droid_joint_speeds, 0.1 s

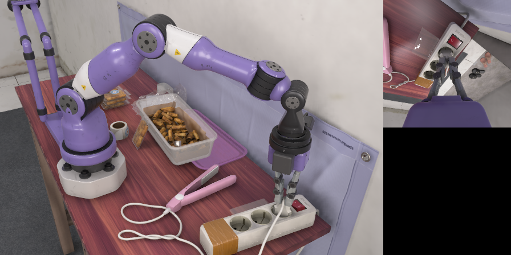R joints 54 44 67 -1 66 -82, 252 -346 78, 3 -2 -100, 48 -88 4, 7. Camera -188 -721 565, 46 72 -52, 84 -54 0

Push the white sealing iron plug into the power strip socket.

[0.00, 0.14, -0.12, -0.01, 0.03, 0.00, 1.00]
